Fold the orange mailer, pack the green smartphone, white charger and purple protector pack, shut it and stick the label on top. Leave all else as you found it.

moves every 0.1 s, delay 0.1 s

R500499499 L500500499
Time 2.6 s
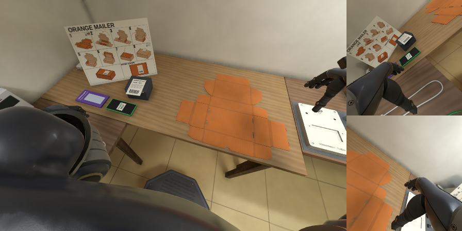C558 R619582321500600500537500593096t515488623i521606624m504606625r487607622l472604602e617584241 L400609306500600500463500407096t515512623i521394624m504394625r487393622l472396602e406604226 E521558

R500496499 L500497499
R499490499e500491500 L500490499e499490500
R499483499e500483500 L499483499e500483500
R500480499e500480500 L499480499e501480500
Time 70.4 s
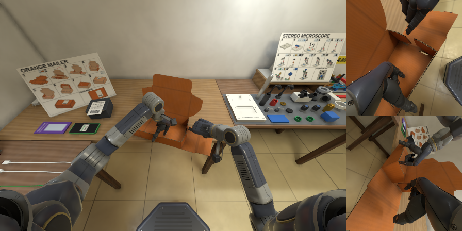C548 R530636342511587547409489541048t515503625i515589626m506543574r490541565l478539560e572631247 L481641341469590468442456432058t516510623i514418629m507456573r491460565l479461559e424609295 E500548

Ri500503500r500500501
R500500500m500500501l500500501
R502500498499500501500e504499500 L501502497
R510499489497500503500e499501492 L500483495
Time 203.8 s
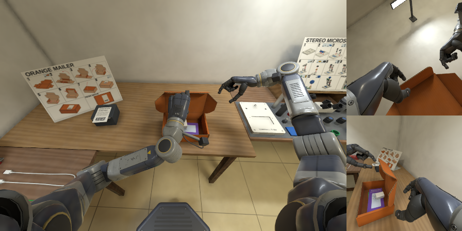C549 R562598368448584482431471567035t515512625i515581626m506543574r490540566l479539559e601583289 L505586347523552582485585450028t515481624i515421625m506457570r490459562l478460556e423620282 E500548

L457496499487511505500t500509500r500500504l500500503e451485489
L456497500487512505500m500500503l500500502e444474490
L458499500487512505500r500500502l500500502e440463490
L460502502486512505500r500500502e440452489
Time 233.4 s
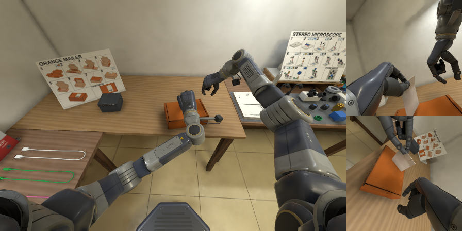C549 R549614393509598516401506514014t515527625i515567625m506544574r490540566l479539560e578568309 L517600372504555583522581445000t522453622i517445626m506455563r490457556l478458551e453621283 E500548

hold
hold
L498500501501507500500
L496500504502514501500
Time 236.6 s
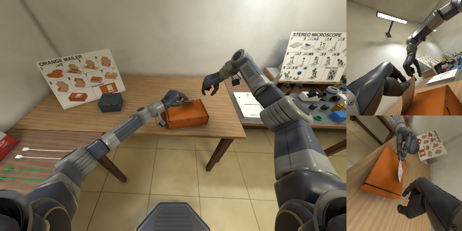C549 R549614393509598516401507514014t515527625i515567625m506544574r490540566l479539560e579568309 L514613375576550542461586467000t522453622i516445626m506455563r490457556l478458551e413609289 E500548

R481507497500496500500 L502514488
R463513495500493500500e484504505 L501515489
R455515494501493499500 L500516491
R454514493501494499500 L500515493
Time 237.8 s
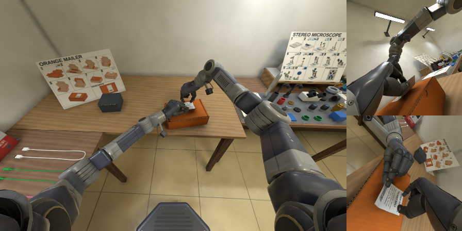C549 R519623388508598517400507503014t515527625i515567625m506544574r490540566l479539560e570575311 L515622370576551542461586467000t522453622i516445626m506455563r490457556l478458551e415615283 E500548

R500505502500495504500
R499509504500492507500
R499510503500494505500
R499507500
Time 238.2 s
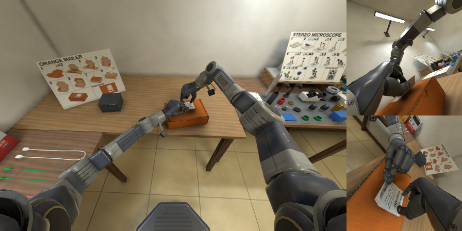C549 R518627390499598517400500495018t515524625i515570625m506544574r490540566l479539560e565575312 L515622370576551542461586467000t522453622i516445626m506455563r490457556l478458551e415615283 E500548

R500504498
R501505498
hold
hold
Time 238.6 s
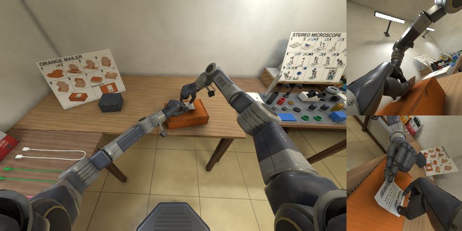C548 R518627390499598518400500494019t515524625i515570625m506544574r490540566l479539560e564576312 L515622370575551542461586467000t522453622i516445626m506455563r490457556l478458551e416615284 E500548

Rt501499500
hold
Lt499491496i502510497
L500498499t499497499i500503499
Ri500501500 L500497499t500501500i500499500
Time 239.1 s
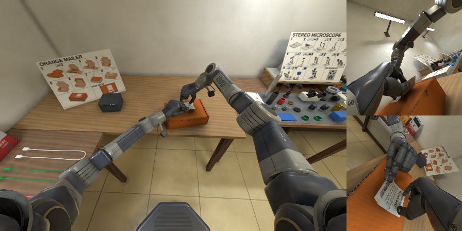C549 R518627390499598518400500494019t515523624i515570625m506544574r490540566l479539560e564576312 L515622370576551542461586467000t522453622i516444627m506455563r490457556l478458551e416615284 E500548

Lt500502500i500498500
Lt500504500i500497500
Lt500505500i500496500
Lt496513501i499493499m500502503r500502504l500502504
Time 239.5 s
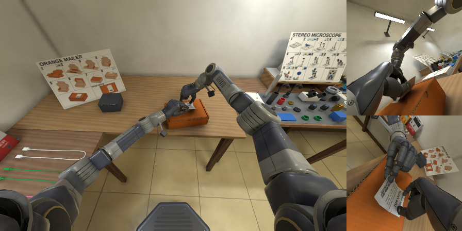C549 R518627390499598518400500494019t515523624i515570625m506544574r490540566l479539560e564576312 L515622370576551542461586467000t523455622i516442627m506455563r490457556l478458551e415615284 E500548

Rt501499500 Lt493516502i499495499m500503505r500501503l500501503
L500500498t491516502m500500506r500502507l501502506
L501499490t492513501m500500504r500501504l501501502
Rt500499500 L501499482t492510501i500501500l500500502
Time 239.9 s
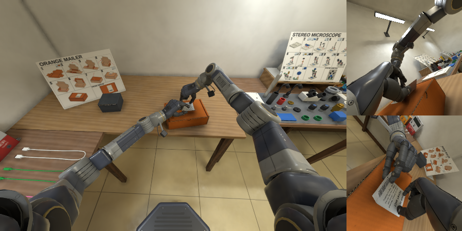C549 R518628390499598518400500494019t515524624i515571625m506544574r490540566l479539560e564576312 L516622369576551542461586467009t517470624i515437626m506457568r490459561l478460555e415616283 E500548

L502498479t494505500i500501500m500500502r500500502l500500502
Rt499500500i500499500 L503498480t499500500m500500502r500500502
Rt499505499i500494499m500500498r500500499l500500499 L502498487t503496500m500500502r500500502
Rt500509498i501490498m500500497r500500497l500500497 Lt506494500m500500502r500500502l500500502
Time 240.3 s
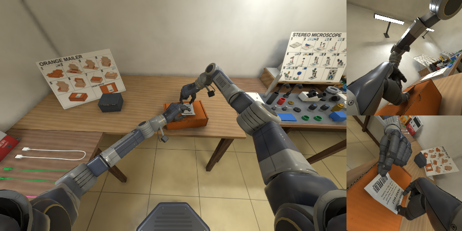C549 R518628390499598518400500494017t516525624i515570625m506544574r490540566l479539559e564576312 L517622361575551542461586467017t507479624i515437626m507457571r490460564l478460558e413618278 E500548

Rt500509498m500500497l501500497 Lt507493500m500500502r500500502
Rt499495501i499504501m500500502r500500501l500500501 Lt507493500m500500502l501500501
Rt499491502i499508502m500500502l500500502 Lt506494500m500499502
Ri499510502m500500502 Lt506494500
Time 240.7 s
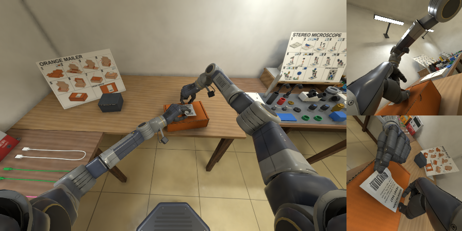C549 R518628390499598518400500494012t515528623i516565624m506543573r491540565l479539559e564576312 L516622361575551542461586467011t512473624i515437626m507457573r490460566l479460559e413618278 E500548

Rt500493502i499509502m500500501
Ri499508501 Lt505496500
Lt505497499
R501500496i499506501
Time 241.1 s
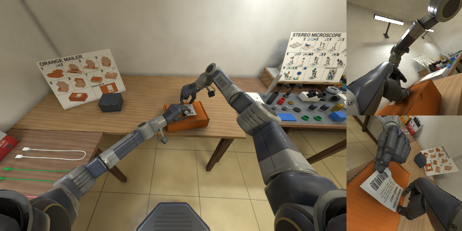C549 R518628390499598518400500494020t515523625i515572626m506543574r490540566l479539559e564576312 L516622361575551542461586467008t515469625i515437626m507456574r490460566l479460559e413618278 E500548

R501493488499500500500t501497500
R501487479496500500500i500501500e520500495
R502488472492500499500t500501499i500497499e518498495
R502495472491500499500i501495499e512501496 Lt501500500
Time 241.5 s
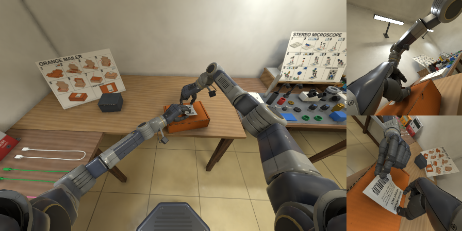C549 R518624384499599513400500494024t515521625i515575626m506543574r490540566l479539559e572576310 L517621361575551542461586467006t517468624i515437626m507456574r490460566l479460559e413618278 E500548

R502503477492500500500 Lt500501501
R502508485495500500500t500501500 L500499499
R501510492i500499500 Lt500501501
R500509496 Lt499501500
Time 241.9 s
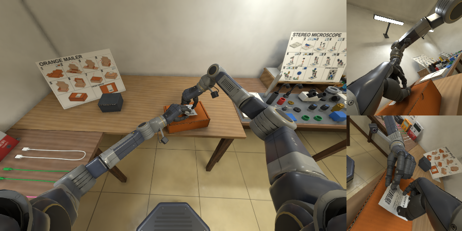C549 R519626375500600504400500494020t515523624i515571625m506543574r490540566l479539559e575579308 L517621361576551542461586467008t517469625i515437626m507456574r490460566l479460559e413618278 E500548

R500508498
R500508498
Rt500501500
R501506499 Lt501497499
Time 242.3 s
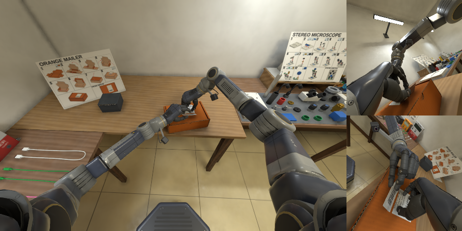C549 R519628375499600504400499494020t515522624i515570625m506543574r490540566l479539559e575580308 L517622361575551542461586467011t514473625i515437626m507456574r490460566l479460559e413618278 E500548

Lt501496499
Rt500502500
L499497499
Ri499500500 L498494499
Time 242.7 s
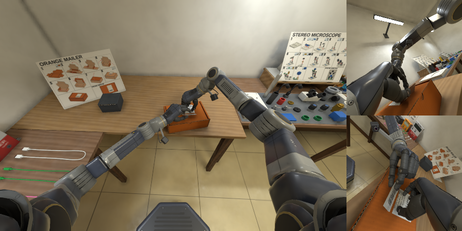C548 R519628375499600504400499494020t515522624i515570625m506543574r490540566l479539559e575580308 L517621361576550542461586467008t515470624i515437626m507456574r490460566l479460559e413618278 E500548

L498490498
L498488498
Ri499500501 L498488498
L498487496
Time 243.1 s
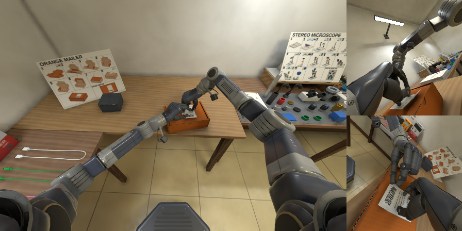C548 R519628375499600504400500494019t515523624i515570625m506543574r490540566l479539559e575580308 L516617361575551542461586467007t515469624i515437626m507456574r490460566l479460559e410616279 E500548

Ri500501501 L498487495
Rt500502500 L498487495
L498487494
L498488494
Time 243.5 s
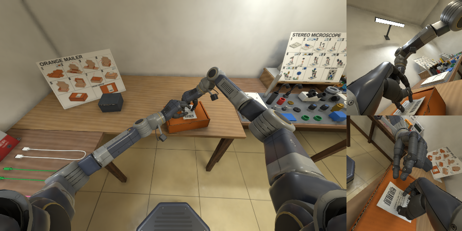C548 R519628375499600504400499494018t515524624i515569626m506543574r490540566l479539559e575580308 L515611359575551542461586467007t515469624i515437626m507456574r490460566l479460559e407613280 E500548

Rt500501500i500502500 L498489495
hold
Ri500502500
hold
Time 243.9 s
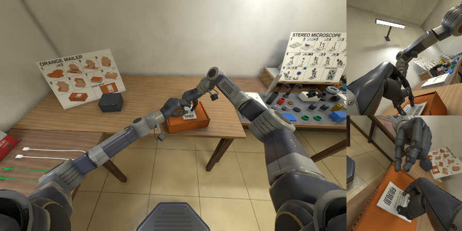C548 R519628375499600504400499494018t515524624i515570625m506543574r490540566l479539559e575580308 L514608357575551542461586467007t515469624i515437626m507456574r490460566l479460559e405611280 E500548

hold
L505509492498493503500
Ri499502500 L509518484496487505500
Rt499500500 L510521481495484505500
L510521482495483505500
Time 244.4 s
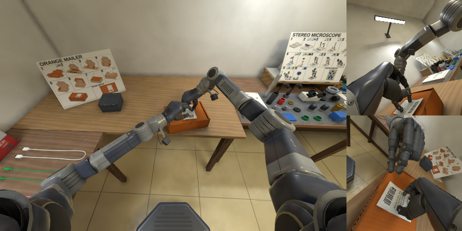C548 R519628375499600504400500494018t515524624i515570625m506543574r490540566l479539559e575580308 L517613353567556549461583459007t515469624i515437626m507456574r490460566l479460559e409619273 E500548

Rt500499500i500502501 L510522481495484506500e528527471
L510522482496484506500e532524470
L510525488496484506500
L509529494496485507500
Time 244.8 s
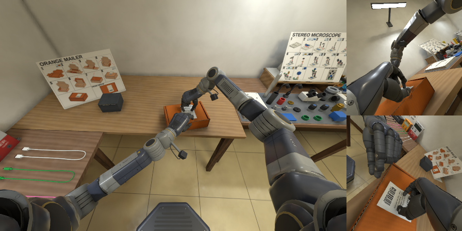C548 R519628375499600504400499494018t515524624i515570625m506543574r490540566l479539559e575580308 L521625346546565560468575443007t515469624i515437626m507456574r490460566l479460559e423630260 E500548

L507533501497487508500
L504532508499489507500
R500504499t500498501 L501521511500494504500
R501503498 L499508510
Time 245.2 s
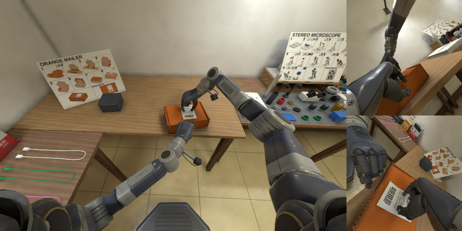C548 R518628375499600504400499494018t515524624i515570625m506543574r490540566l479539559e575580308 L522638348530571564470571436007t515469624i515437626m507456574r490460566l479460559e432632257 E500548

R502503490i499503501 L498502506
R504504481
R505504477t501498500i500502500
R504504477e518506489
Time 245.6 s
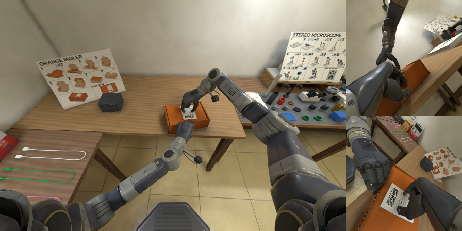C548 R520628369499600504400499494021t515522625i514573626m506543574r490540566l479539559e581583304 L522638349530571564470571436007t515469624i515438625m507456574r490460566l479460559e432632258 E500548

R504504477i501499499e517506489
R504502479t502500500i500498500
R503495487t503500500
R502488498t501505500i500495500
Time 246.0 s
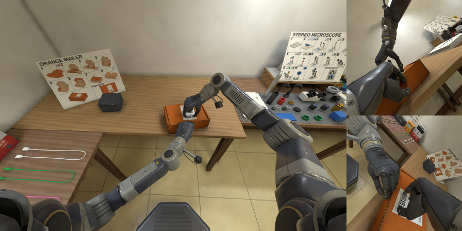C548 R521628362500600504400500494021t515522625i515572626m506543574r490540566l479539559e587585300 L522638349530571564470571436007t515469624i515438625m507456574r490460566l479460559e432632258 E500548

R500489513t500506500i500493500
R498495525i500493500 Li500499500
R498498530t499505500i500494500
R498497530t500507498i501492498
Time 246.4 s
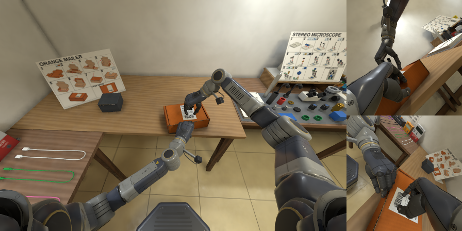C549 R521625369500600504400500494012t515528625i515565626m506543574r490540566l479539559e580581306 L522638349530571564470571436007t515469624i515438625m507456574r490460566l479460559e432632258 E500548

R498498529t501517495i503483494m500500497r500500497l500501498
R498500528t500501500i500501500m499500500r499500500l500500501
R498503524i499506502m500500501l500500501
R498505517r500500502
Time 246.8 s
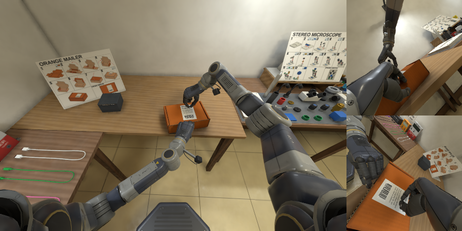C549 R521625383499600503400500494002t515534624i516559625m506543574r490540565l479539559e564574313 L522638349530571564470571436007t515469624i516438625m507456574r490460566l479460559e432632258 E500548

R499507508
R500507500
R503505489 Li499499500
R504503480e536516490
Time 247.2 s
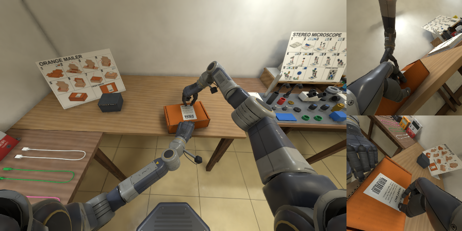C549 R521628384500600504400500494006t515531624i515562626m507544575r490540566l479539560e563574313 L522638349530571564470571436007t515469624i516438625m507456574r490460566l479460559e432632258 E500548

R506503474e538516487
R506503472e534515485
R505504470e531515484
R505504470
